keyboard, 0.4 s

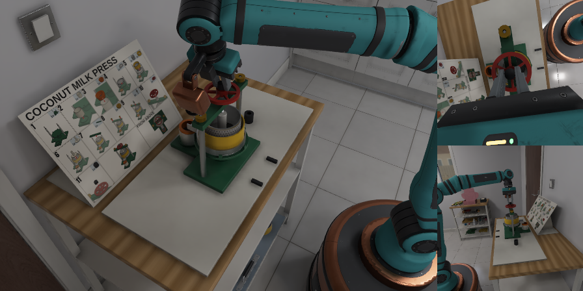R 8 503 699, 18 92 34, 87 1 -50, 20. Camera 792, 0 72 69, 100 0 0

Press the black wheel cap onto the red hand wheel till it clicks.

> a2 r12 s2 x20
